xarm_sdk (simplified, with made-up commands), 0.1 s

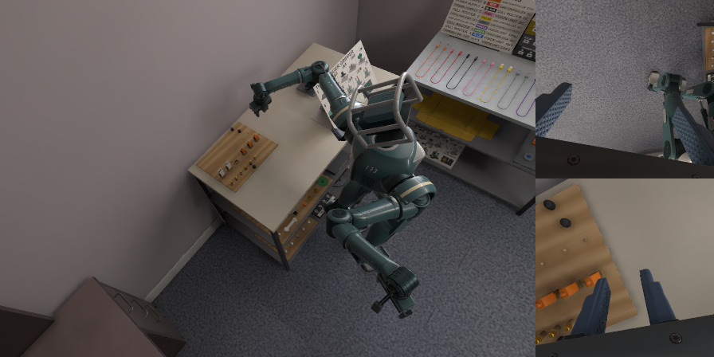R 325 -629 181, 5 -25 -97, -97 -25 1, 34. L 314 475 379, 0 0 -100, 0 -100 0, 110. Base. Camera 601 585 1548, -9 -51 -85, -90 41 -15
right.set_servo_cartesian([324.9, -629.4, 180.6, 179.3, -15.0, -75.4])
right.set_gripper_position(260)
left.set_servo_cartesian([313.6, 474.8, 378.6, -180.0, 0.0, 0.0])
left.set_gripper_position(850)
base.move(0.0, 0.0, 0.0)

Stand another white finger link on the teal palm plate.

right.set_servo_cartesian([382.5, -602.1, 168.4, 179.6, -14.9, -73.1])
left.set_servo_cartesian([313.8, 474.6, 378.5, -180.0, 0.0, 0.0])
base.move(-0.2, -0.1, 0.0)
